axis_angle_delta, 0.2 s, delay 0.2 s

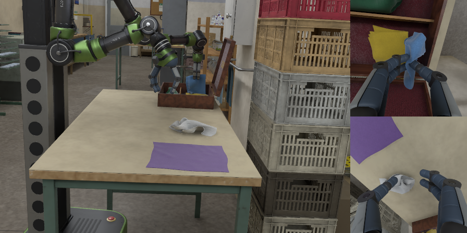R 441 -222 1033, 0 -1 -100, -94 34 0, 46, tips 0 -32 146, 12 31 146, -12 31 147. L 545 585 973, 0 3 -100, -3 100 3, 0, tips 0 9 145, 12 -6 147, -12 -7 147. Base. Camera 581 -1637 1286, -7 97 -25, 100 8 5

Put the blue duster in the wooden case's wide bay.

right position: 0.0 0.0 0.0; rotation: 0.88 -0.48 -0.01 0.1; gripper: 4.6; thumb: 0.0 0.0 0.0; index: 0.0 0.0 0.0; middle: 0.0 0.0 0.0
left position: 0.0 -2.3 -2.0; rotation: 1.00 0.00 0.00 5.5; thumb: 0.0 -1.2 -0.6; index: 0.0 1.0 -0.5; middle: 0.0 1.1 -0.5
base: 0.0 0.0 0.0
